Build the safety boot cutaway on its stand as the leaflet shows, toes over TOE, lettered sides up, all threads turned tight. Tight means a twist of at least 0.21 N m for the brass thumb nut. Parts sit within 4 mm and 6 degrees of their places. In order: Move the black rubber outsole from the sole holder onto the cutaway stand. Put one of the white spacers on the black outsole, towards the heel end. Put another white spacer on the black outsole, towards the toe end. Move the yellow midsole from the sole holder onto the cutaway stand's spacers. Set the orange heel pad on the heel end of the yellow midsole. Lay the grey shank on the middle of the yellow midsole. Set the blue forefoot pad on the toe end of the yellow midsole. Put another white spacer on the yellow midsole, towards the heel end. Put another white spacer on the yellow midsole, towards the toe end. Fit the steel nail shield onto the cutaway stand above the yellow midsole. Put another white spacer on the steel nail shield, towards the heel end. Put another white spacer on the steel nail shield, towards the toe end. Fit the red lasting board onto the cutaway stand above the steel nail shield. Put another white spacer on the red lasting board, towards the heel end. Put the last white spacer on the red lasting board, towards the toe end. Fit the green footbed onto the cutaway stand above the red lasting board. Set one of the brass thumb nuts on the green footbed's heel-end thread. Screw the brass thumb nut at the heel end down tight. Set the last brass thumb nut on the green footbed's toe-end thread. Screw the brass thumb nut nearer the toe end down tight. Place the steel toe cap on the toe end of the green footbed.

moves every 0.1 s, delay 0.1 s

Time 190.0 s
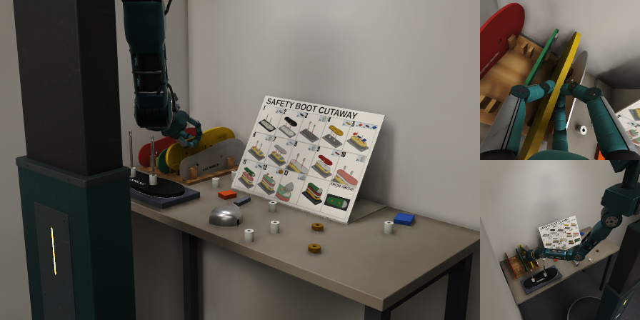C516 R469619736555561557572500431005t500482653i506503650m493504649e453574626

R503464490502497497500t500534477i476482477m523483478
R508464482502495494500i476482477m523483479
R514463475503493491500i477482477m522482479
R520464469503491489500i477481477m522482479
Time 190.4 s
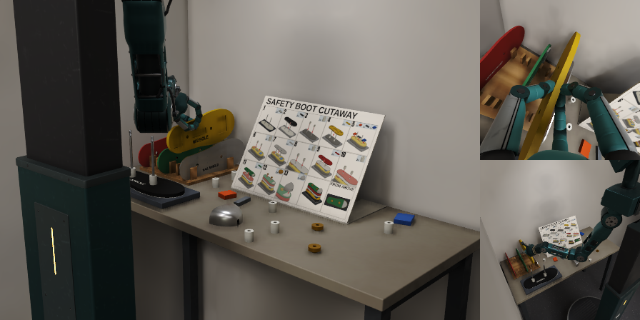C516 R470606734555558560574499433005t500482653i506503650m493504649e454577620

R523465465503491487500t500535477i477481478m522482479
R527467463502491485500i478481478m521481480
R529471462502492483500i478480478m521481480
R531474461501493482500t500535476i478480478m521481480
